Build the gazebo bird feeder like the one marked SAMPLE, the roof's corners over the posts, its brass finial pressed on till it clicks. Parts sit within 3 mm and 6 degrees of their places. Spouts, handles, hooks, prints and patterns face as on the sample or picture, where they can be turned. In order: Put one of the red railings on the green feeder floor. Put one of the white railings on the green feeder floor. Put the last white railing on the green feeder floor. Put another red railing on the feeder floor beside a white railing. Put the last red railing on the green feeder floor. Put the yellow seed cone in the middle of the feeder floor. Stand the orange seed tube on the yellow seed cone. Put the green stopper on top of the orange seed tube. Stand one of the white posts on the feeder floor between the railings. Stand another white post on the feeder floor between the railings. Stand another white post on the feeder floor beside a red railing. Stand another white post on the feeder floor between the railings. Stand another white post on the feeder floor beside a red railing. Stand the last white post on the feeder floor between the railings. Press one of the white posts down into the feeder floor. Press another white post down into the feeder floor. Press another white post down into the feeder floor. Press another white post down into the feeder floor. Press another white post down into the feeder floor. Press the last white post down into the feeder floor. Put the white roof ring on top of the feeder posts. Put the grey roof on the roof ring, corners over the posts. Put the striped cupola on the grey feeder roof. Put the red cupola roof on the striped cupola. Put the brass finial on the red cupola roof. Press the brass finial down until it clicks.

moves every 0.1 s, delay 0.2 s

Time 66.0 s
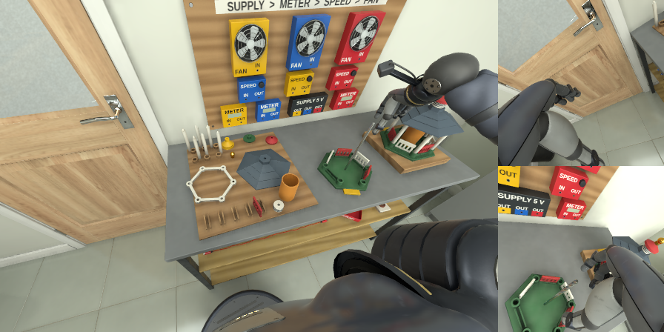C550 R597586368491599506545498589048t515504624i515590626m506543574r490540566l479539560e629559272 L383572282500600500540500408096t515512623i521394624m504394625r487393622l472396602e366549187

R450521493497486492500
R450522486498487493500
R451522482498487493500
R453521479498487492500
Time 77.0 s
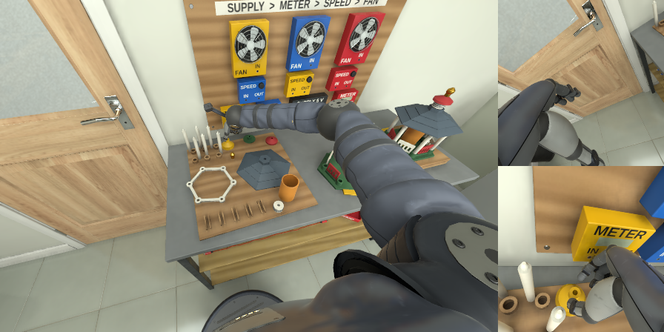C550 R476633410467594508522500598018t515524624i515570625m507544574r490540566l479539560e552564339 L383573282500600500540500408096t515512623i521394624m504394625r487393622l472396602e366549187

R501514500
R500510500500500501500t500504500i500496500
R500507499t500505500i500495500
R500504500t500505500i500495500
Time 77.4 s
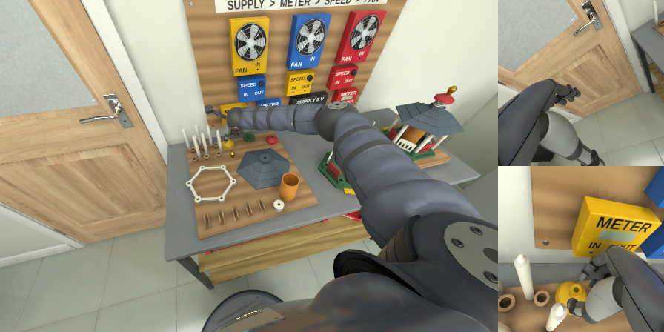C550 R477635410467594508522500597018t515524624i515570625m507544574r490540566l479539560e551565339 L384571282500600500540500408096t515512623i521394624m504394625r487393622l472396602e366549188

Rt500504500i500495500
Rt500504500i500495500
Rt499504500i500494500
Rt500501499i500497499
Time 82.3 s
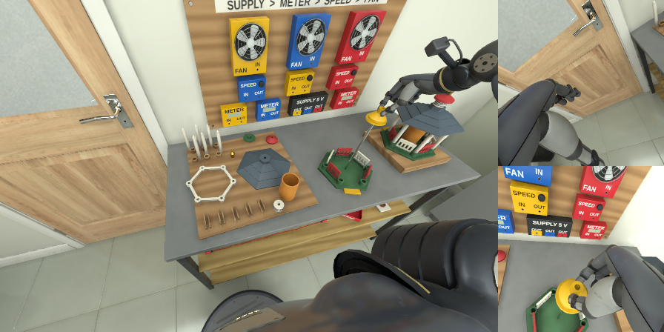C550 R601576371466594508522499598007t516531625i516562626m507544568r490541561l479540555e629559269 L383571282500600500539500408096t515512623i521394624m504394625r487393622l472396602e366549188

R500503500
hold
hold
R500509500
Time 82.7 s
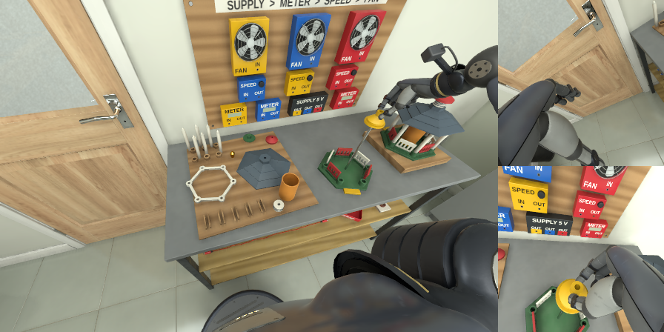C550 R601579371466594508522499598007t516531625i516562626m507544568r490541561l479540555e629559268 L383571282500600500539500408096t515512623i521394624m504394625r487393622l472396602e366549188

R500520500499500499500e500504497
R500534500t499505499
R500544500
R500550500
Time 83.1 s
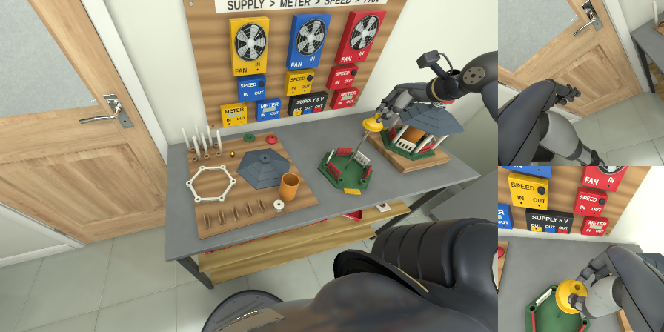C550 R601582371467594508522499598007t516531625i516562626m507544568r490541561l479540555e630560267 L383571282500600500539500408096t515512623i521394624m504394625r487393622l472396602e366549188

R500551500e500504496
R501551500
R500551500t502505499
R500551500
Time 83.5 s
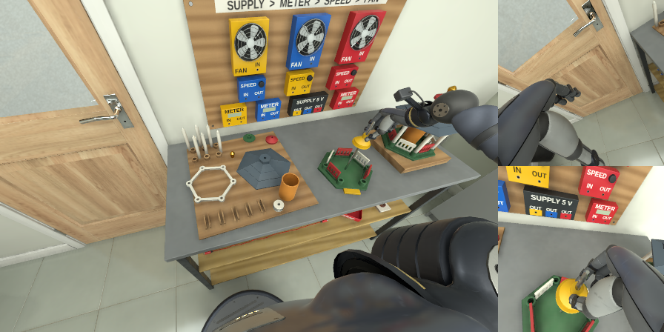C550 R601604371467594507522500598007t515530625i516561626m507544568r490541561l479540555e630561265 L383571282500600500539500408096t515512623i521394624m504394625r487393622l472396602e366549188

R500549500e499499509
R500540500e498502511
R500529500
R500519500501500500500
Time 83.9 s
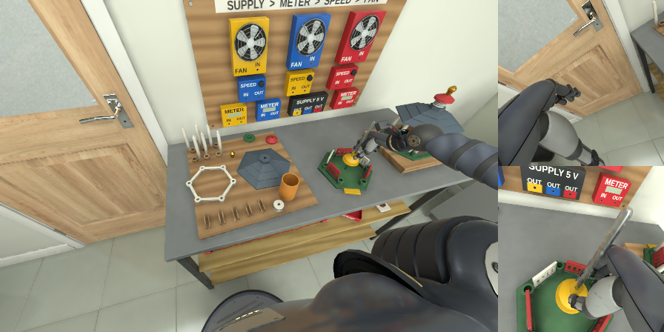C550 R601626371467594507522500598007t516530625i516561626m507544568r490541561l479540555e629560268 L383571282500600500540500408096t515512623i521394624m504394625r487393622l472396602e366549188

R501514499
R500507500
R500502500
hold
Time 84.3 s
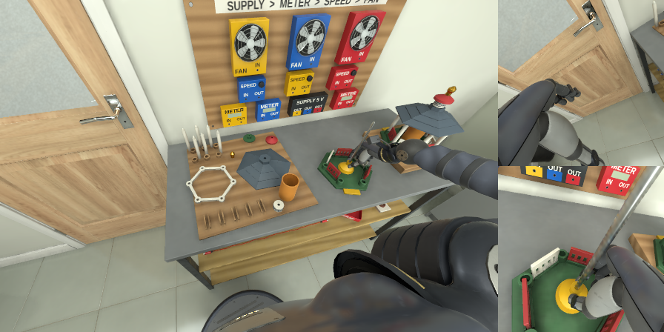C550 R601637371467594508522499598007t516530625i516561626m507544568r490541561l479540555e629560271 L383572282500600500539500408096t515512623i521394624m504394625r487393622l472396602e366549187

hold
R500499500t500503499i500498499
Rt499500500i500499500
R500499500t500498500i500501500
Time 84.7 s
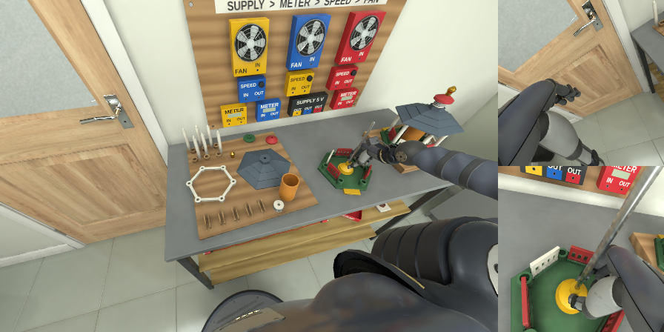C550 R601637371467594508522499598007t516530625i516561626m507544568r490541561l479540555e629560272 L383572282500600500540500408096t515512623i521394624m504394625r487393622l472396602e366549187

R500497500t500497500i500503500
R500488500t501496500i500504500
R502479499t500494500i499508500m500500502r500500501l500500501
R511475497500499500500t500496500m500499503r500500502l500500502
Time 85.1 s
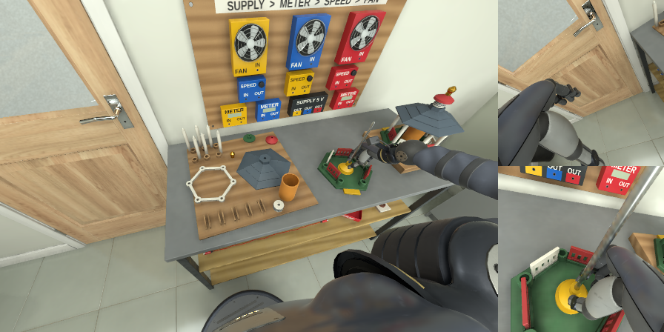C550 R601637371467594508522499598010t515528625i516563626m507544568r490541561l479540555e629560271 L383572282500600500540500408096t515512623i521394624m504394625r487393622l472396602e366549187

R520475494500498500500i499503500m500499504r500499503
R520481485500496500500r500499503l500500502
R514487475500494500500t499498500i500502500m499500502r500500502
R503492462499490500500t499490500i500510500m499500502r500500502l500500501
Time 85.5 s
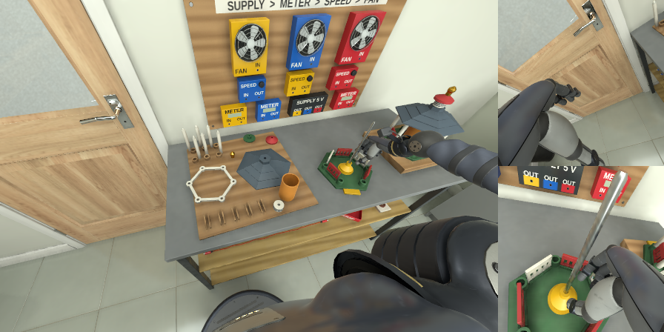C550 R606627370467594508521499598018t515523625i515570626m507543571r490541563l478540557e630561266 L383572282500600500539500408096t515512623i521394624m504394625r487393622l472396602e366549188

R491494454499487500500t500482500i500518500m500501502l500500501
R478495455500485499500t500483499i500517499e497506463
R466496462500484499500i500510499e497504472
R456496474500484500500t500496500l501499501e498502488
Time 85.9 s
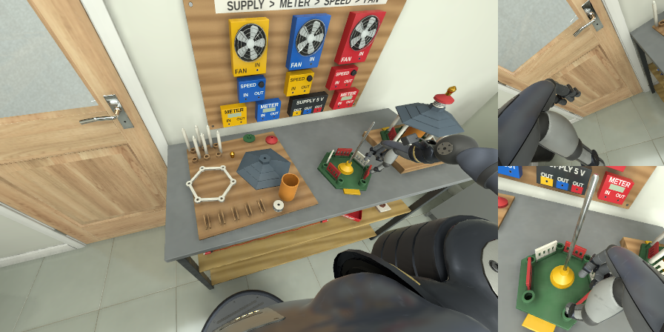C550 R607623354467594503507500600033t515514625i515581626m506543574r490540566l478540558e629562251 L383571282500600500539500408096t515512623i521394624m504394625r487393622l472396602e366549187

R450496484499484500500e500499503
R447496491499484500500e502497515
R445496495500485500500e503495523
R444496498500486500500e503495530
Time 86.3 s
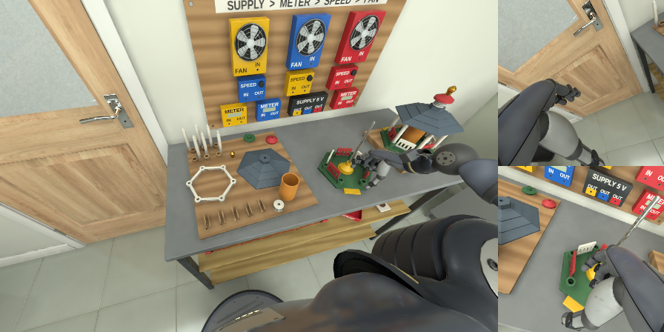C550 R589620342468595495484499599049t515503625i515590625m506544574r490540566l479539559e629563244 L383571282500600500539500408096t515512623i521394624m504394625r487393622l472396602e366549188

R444496500500486500500e502494537
R445496502500486500500e500495542
R445496503500487500500
R446497503500487500500
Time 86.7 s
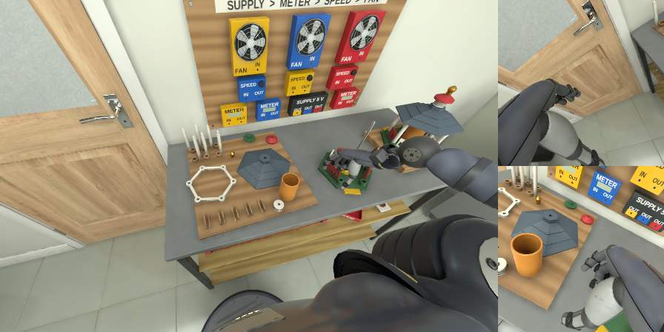C550 R566618341471595488462500593049t515503625i515590625m506544574r490540566l479539559e630560257 L383571282500600500540500408096t515512623i521394624m504394625r487393622l472396602e366549188

R448499502500487499500
R460502501501490500500
R473504500501493500500
R488503500
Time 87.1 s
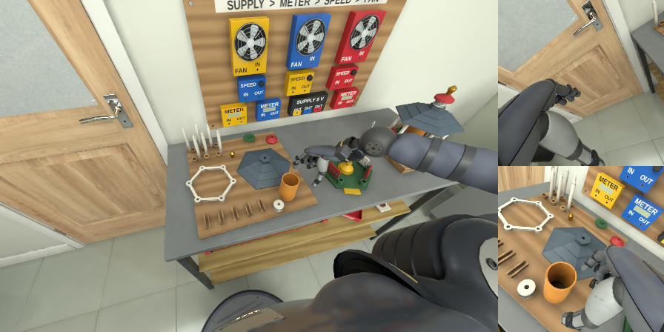C550 R542617342475595483444500583049t515503625i515590625m506544574r490540566l479539559e628556279 L383571282500600500539500408096t515512623i521394624m504394625r487393622l472396602e366549188

hold
R501500500
hold
hold
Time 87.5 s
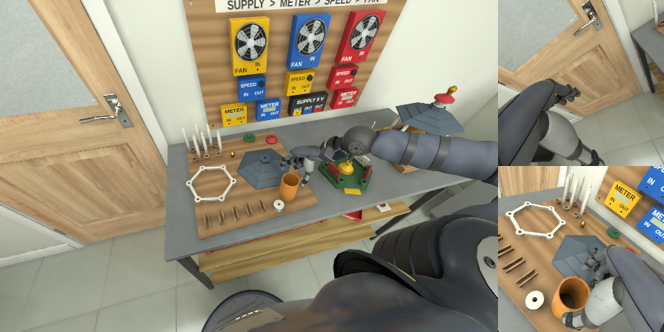C550 R535619342476595482439500579049t515503625i515590625m506544574r490540566l479539559e625555286 L383571282500600500539500408096t515512623i521394624m504394625r487393622l472396602e366549188

R500505500499500501500
R500511500
R501514500
R500514500
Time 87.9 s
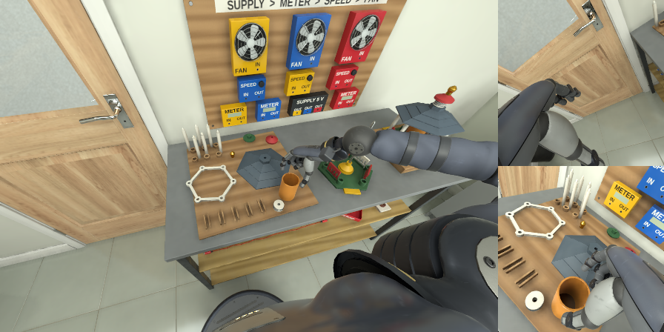C550 R535619342475595481439500580049t515503625i515590625m506544574r490540566l479539559e625555286 L383571282500600500540500408096t515512623i521394624m504394625r487393622l472396602e366549188

R500513500
R500511500t500502499i500495500
R500507500t500503499i500494500
R500504500t500504500i500494500
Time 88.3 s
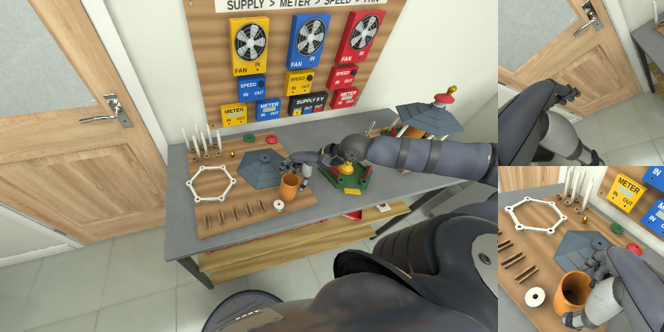C550 R535625342475595481439500579049t515503625i515590625m506544574r490540566l479539559e624554289 L383571282500600500540500408096t515512623i521394624m504394625r487393622l472396602e366549188

Rt500506500i500494500
Rt500506500i500494500
Ri500494500
Rt500500501i500499500
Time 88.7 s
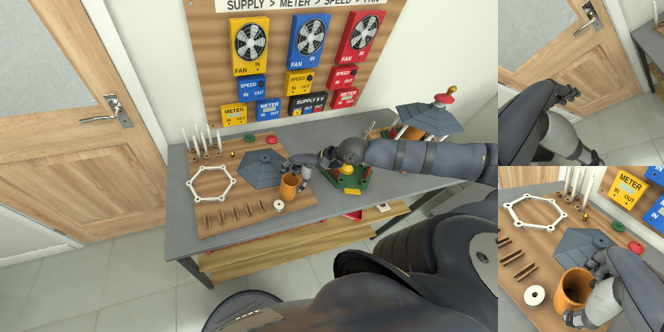C550 R535627342475595481439500580040t515508624i515583625m506544574r490540566l479539559e624554289 L383571282500600500540500408096t515512623i521394624m504394625r487393622l472396602e366549188

Rt500505500i501495500m500500499r500500499
Rt500510500i501491500m500500497r500500497l500500497
R500499500t501512499i501489499
R500491500m500500497r500500497l501500497
R500479500t501513499i501488499m500500497r500500497l501501498
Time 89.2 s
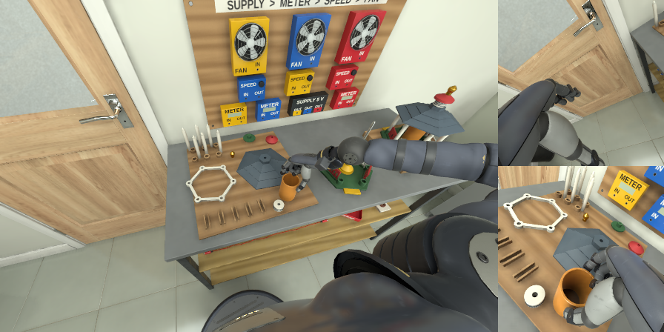C550 R535627342475595481439500580036t515511625i515580625m507544574r490540565l479539559e624554290 L383571282500600500540500408096t515512623i521394624m504394625r487393622l472396602e366549188

R502465500m500500497r500500497l501501498
R505455502m500500497r500500497l500500498
R510451504m500500497r500500497l500500498e505506484
R515452507e504508487
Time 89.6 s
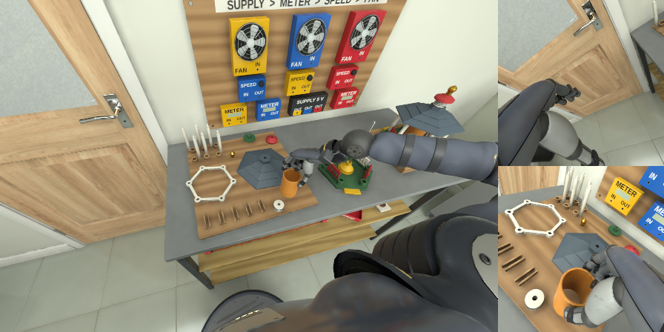C550 R535621342475595481439500580035t515512625i515580626m507544569r490540561l479540555e625554286 L383571282500600500540500408096t515512623i521394624m504394625r487393622l472396602e366549188

R520454510m500500497r500501498l500501498
R525457512
R529460514
R533464515m500501498r499501499l500501499
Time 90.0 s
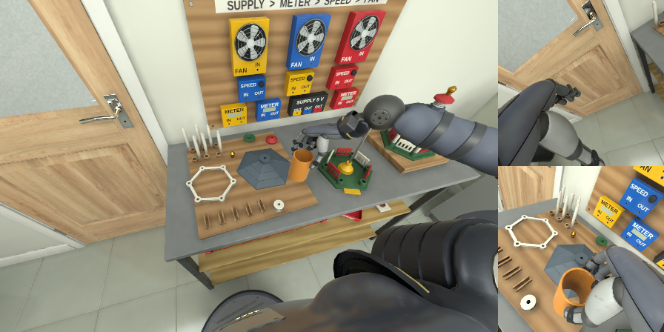C550 R542598345475595481440500580035t515512625i515579626m507544566r491540558l479540553e627557280 L383571282500600500539500408096t515512623i521394624m504394625r487393622l472396602e366549188

R536467517
R538470518
R539473519i501488498r500502499e498502506
R540475519
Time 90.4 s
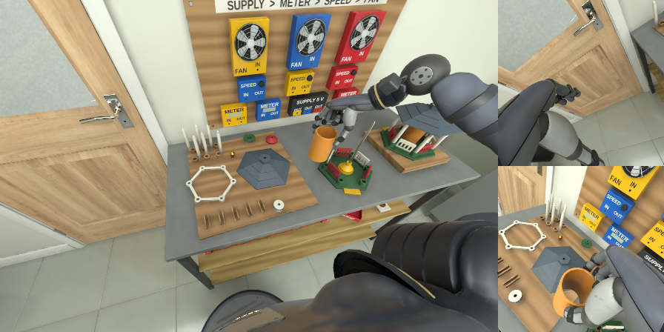C550 R554584350475595481439500580036t515512625i515579626m507545563r490541557l478541551e628557279 L383571282500600500539500408096t515512623i521394624m504394625r487393622l472396602e366549188

R541477520
R542478520
R543479520
R543481520
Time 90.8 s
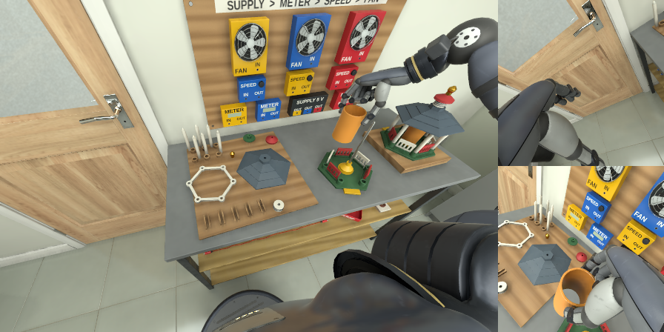C550 R574571359475595481439500580036t515511625i515579625m507545563r490543556l478542551e627557282 L383571282500600500540500408096t515512623i521394624m504394625r487393622l472396602e366549188

R541485519
R537491518
R527499513
R516506508
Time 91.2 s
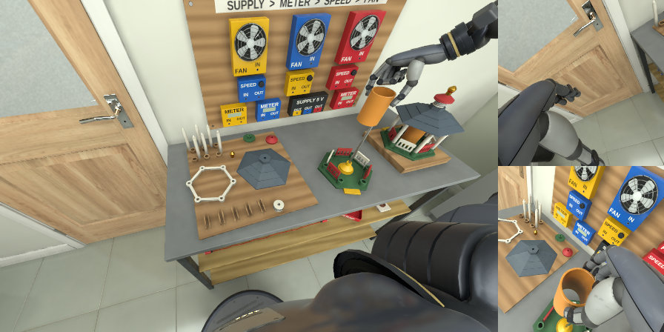C550 R592563368474595481439500580036t515511625i515579625m507545563r490543556l478542551e624552289 L383571282500600500540500408096t515512623i521394624m504394625r487393622l472396602e366549188

hold
R501502500
hold
R500500500
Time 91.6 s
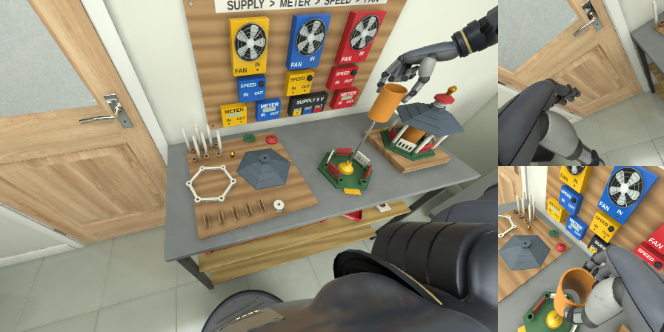C550 R601564372475595481439500580036t515511625i515579625m507545563r490543556l478542551e623551292 L383571282500600500540500408096t515512623i521394624m504394625r487393622l472396602e366549187

R500501500
R500510501499500500500
R500521501
R501535501
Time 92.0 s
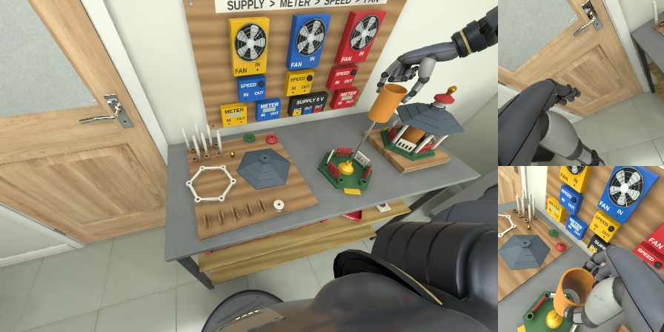C550 R601564372475595481439500580036t515511625i515579625m507545563r490543556l478542551e623551292 L383571282500600500540500408096t515512623i521394624m504394625r487393622l472396602e366549188

R501546500500500501500
R500551500
R500552500e502507492
R500552500e502506494
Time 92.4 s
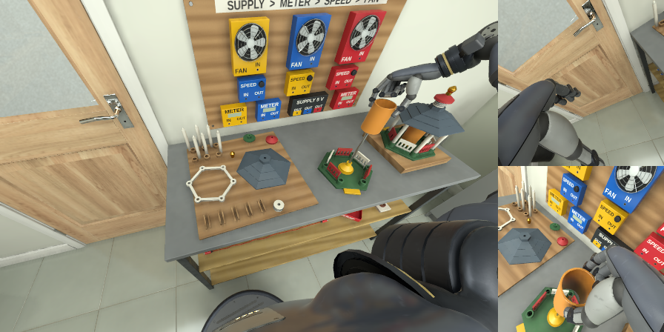C550 R601578372475595480439501579036t515511625i515579625m507545563r490543556l478542551e625553288 L383571282500600500539500408096t515512623i521394624m504394625r487393622l472396602e366549188

R500551500e501503496
R500551500e499501501
R500549500e498501504
R500541500
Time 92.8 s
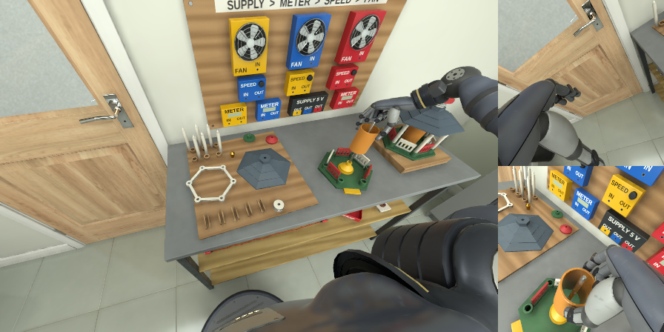C550 R601601372474594480439500579036t515511625i515579625m507545563r490543556l478542551e625555286 L383571282500600500540500408096t515512623i521394624m504394625r487393622l472396602e366549188

R501531500
R500521500
R500515500
R500512499
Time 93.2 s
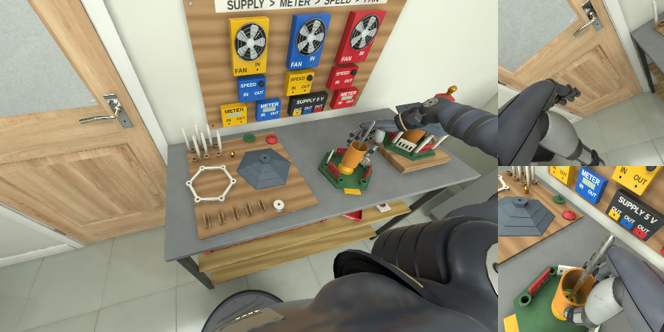C550 R601619372474594480439500579036t515511625i515579625m507545563r490543556l478542551e624555288 L383571282500600500539500408096t515512623i521394624m504394625r487393622l472396602e366549188

R500510500
R500506500
hold
hold
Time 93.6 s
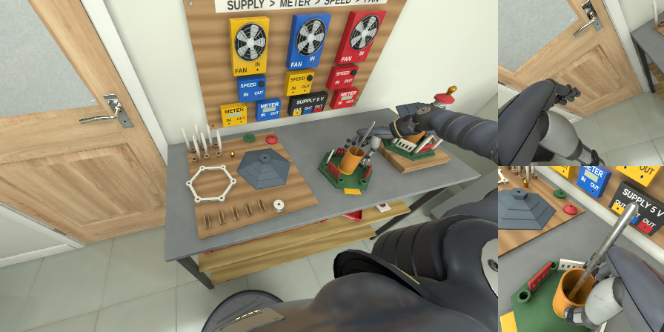C550 R601625372474595480439500579036t515511625i515579625m507545563r490543556l478542551e624554290 L383571282500600500540500408096t515512623i521394624m504394625r487393622l472396602e366549188

Rt501509499i501491499
R499499500t500503500i500497500
Rt500499500i500501500
R500496500t500498500i500502500
R500488500t500497500i500503500
R500478500t500496500i500504500
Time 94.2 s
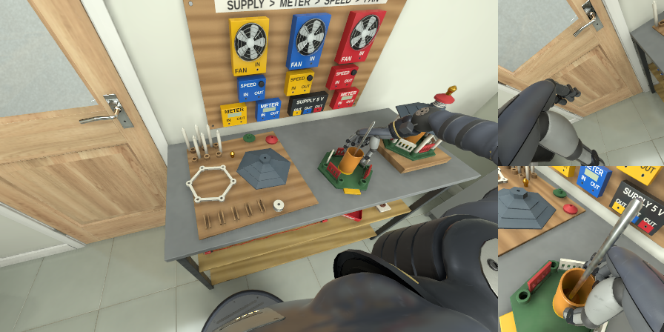C550 R601625372474595480439500580038t515510625i515581625m507545563r490543556l478542551e624554290 L383571282500600500540500408096t515512623i521394624m504394625r487393622l472396602e366549188

R503466502t500493500i500508500m500499505r500498504l501498502
R508460506500501500500t500496500i500507500m500499506r500499503l501497503
R513468513500502500500m500500506r500498506l500499504
R514481519499504500500m500500506r500500504l500499504
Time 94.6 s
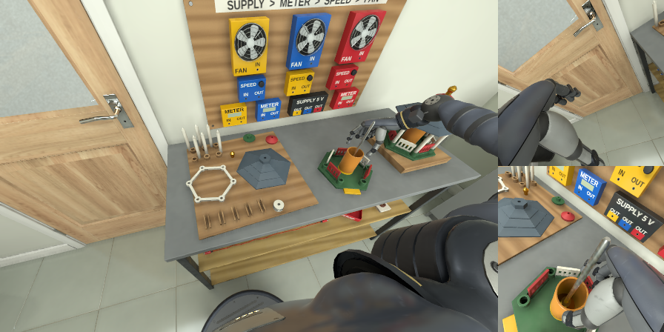C550 R602614373474595480439500580047t515504625i515588625m507544565r490542558l479540552e625554288 L383571282500600500540500408096t515512623i521394624m504394625r487393622l472396602e366549188

R501492527499508500500m500500505r500500504
R486501533500512500500t500503500i500495500m500500504r500499504l500500504
R472507534500515499500t500511500i500488500
R463510533500517499500t500511500i500488500
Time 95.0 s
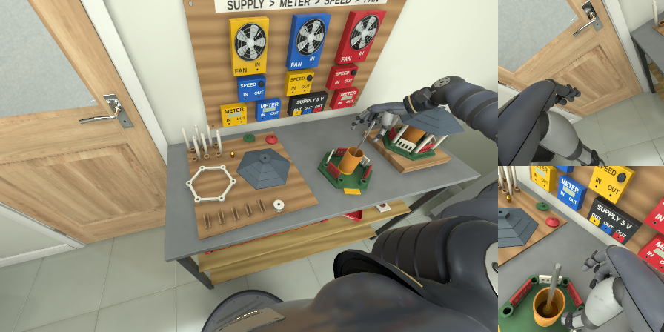C550 R604607382472594482447501585049t515503625i515590625m507544573r490541563l479539557e622553293 L383571282500600500539500408096t515512623i521394624m504394625r487393622l472396602e366549188

R457512529501518500500t500510500i500488500
R454514524501519500500t500509500i500495500
R451514519501519499500t500509500i500495500e491494513 Le500500501
R449513517501518499500t500499500e488493517
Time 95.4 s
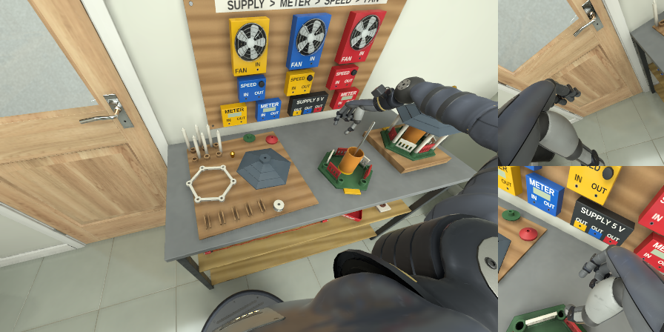C550 R588611396469595489470501595029t515516625i515575625m507544574r490540566l478539559e618551301 L383571282500600500540500408096t515512623i521394624m504394625r487393622l472396602e366549188

R450511515501518500500t501503499i501491499m500500499r500501499l501500499e485494520
R450512513500518500500t500501500i500499500m500499500r500501500l501500500e483497521
R450512512500518500500t500507499i500496499m500500499l500500499e478498525
R449513512500518500500t499500500i500501500m500500501r500500501l500500501
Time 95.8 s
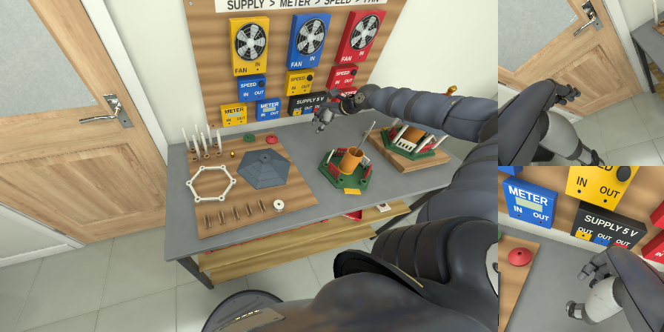C550 R567617404469595498497501600021t515521624i515568625m507544574r490540565l479539559e613549308 L383571282500600500540500408096t515512623i521394624m504394625r487393622l472396602e366549188

R448512512501518500500t500503499i500496499m499500500r500499500l500499500
R448512511501518500500t500500501i500502501l500500501
R448512510501519500500t500503500i500498500l500500499
R448512510500519500500t500500501i500502501l501500500e450504530
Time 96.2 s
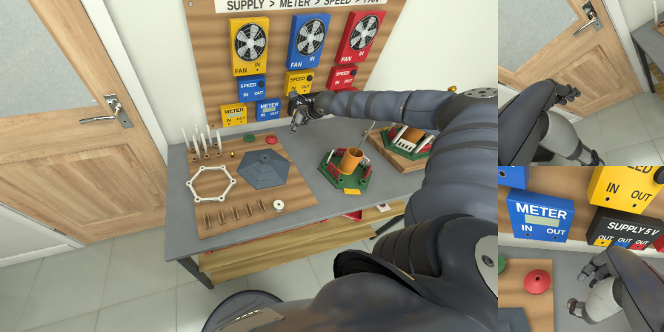C550 R544623410470595506522500598016t515524624i515567625m506544574r490540566l479539559e601548320 L383571282500600500540500408096t515512623i521394624m504394625r487393622l472396602e366549188

R448513510500518500500t500499500m500500501e445505528
R448513511500518500500l500500501e442509524
R449515510500518500500e438514519 Le500501501
R452515509500517500500e436516514
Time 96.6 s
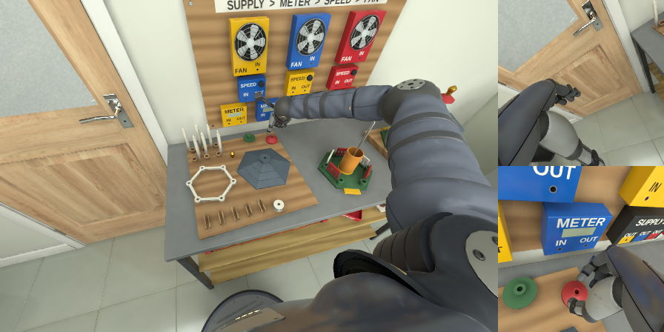C550 R522628415473595514547500588017t515524625i516569626m506543574r490540566l479539559e581550333 L383571282500600500540500408096t515512623i521394624m504394625r487393622l472396602e366549188

R462513507500513500500
R475511504501509500500
R488506502501505500500
hold
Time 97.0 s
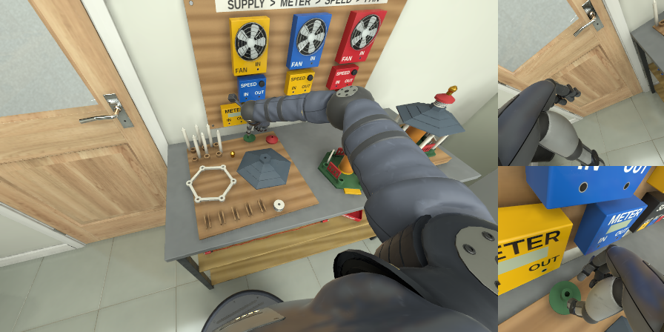C550 R505633419476595519564501576018t515524624i516569626m506543575r490540566l479539560e556556340 L384571282500600500540500408096t515512623i521394624m504394625r487393622l472396602e366549188

R501500500
hold
hold
hold
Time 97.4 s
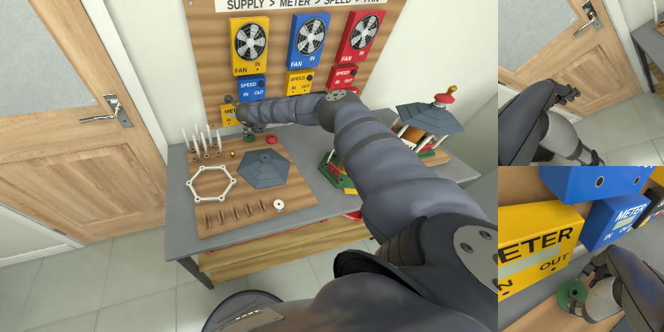C550 R502635419477595521568500573018t515524624i516569626m506543575r490540566l479539560e550558340 L383571282500600500539500408096t515512623i521394624m504394625r487393622l472396602e366549188

R500505500
R500510500
R500512500
R500510500t500505500i499495500
R501507500t500506500i500494500
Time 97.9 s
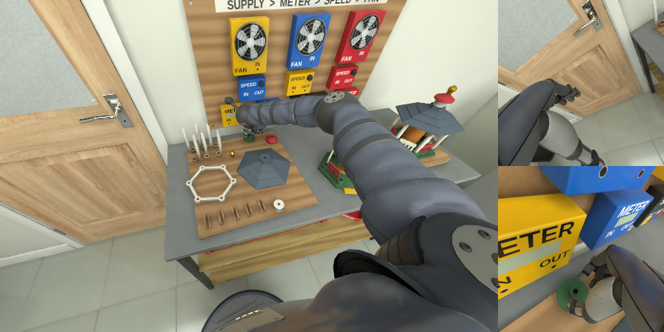C550 R502637419477595521568500574018t515524624i516569626m506543575r490540566l479539560e550560340 L383571282500600500540500408096t515512623i521394624m504394625r487393622l472396602e366549188

R500503500i500493500
R500501500t500505500i501493500
Rt500504500i501493500
Rt500502500i500497500
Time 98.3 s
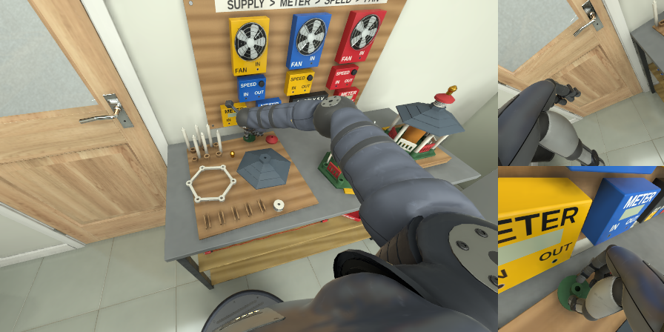C550 R502640419477595521568500574010t515529624i515564626m506543575r490540566l479539560e549562340 L383571282500600500540500408096t515512623i521394624m504394625r487393622l472396602e366549188

Rt500504499i500494498m500500499l500500499
Rt501509497i501490496m500500497r500501498l500500497
Rt501512496i502488495r500500497l501500497
R500498500i502489496m500500497r500500497
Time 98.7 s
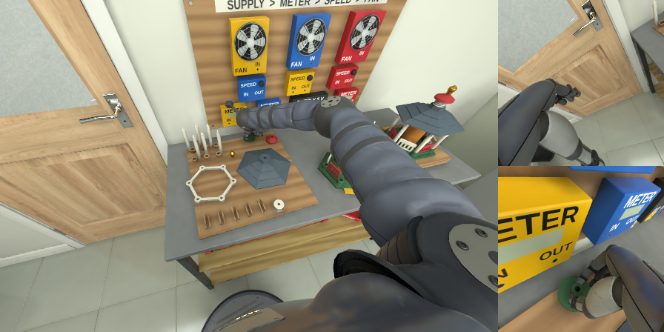C550 R502640419477595521568500574007t515530625i516560626m506544574r490540566l478539560e549562340 L383571282500600500540500408096t515512623i521394624m504394625r487393622l472396602e366549188

R500489500m500500497r500500497l501501497
R502479499m500500497r500500497
R511474495499498500500m500500497r500500497l500500498
R522472490499496500500m500500497r500500497l500500498e535477499
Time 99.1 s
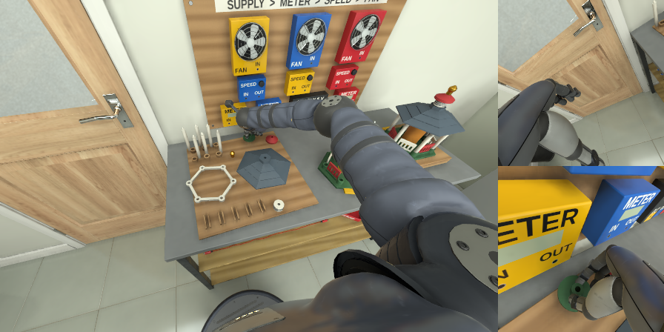C550 R502639419477595521568500574006t515530624i516559625m506544571r490540562l479539556e550561340 L383571282500600500540500408096t515512623i521394624m504394625r487393622l472396602e366549188

R533470485500495500500e546473495 Le500499500
R540469482500494500500m500500497r500501498l500501498
R543470480500494500500
R543471480500494500500m500500497r499501499
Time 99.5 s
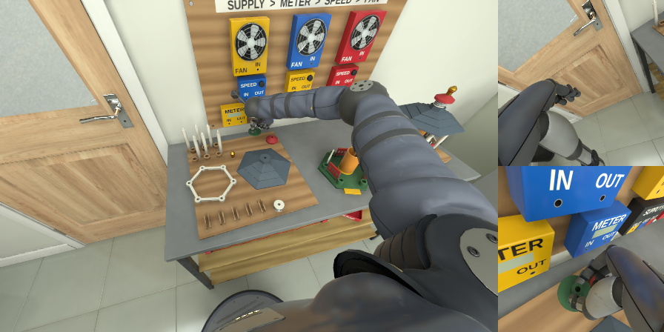C550 R510627415476595520564500577006t515531624i516559625m506544567r491540559l479540553e564552339 L383571282500600500539500408096t515512623i521394624m504394625r487393622l472396602e366549188

R543471480500494500500
R543472480499493500500m500501498r499501499l500501499e551489471
R543472480499493500500e549492467
R544473480500494500500e545498465
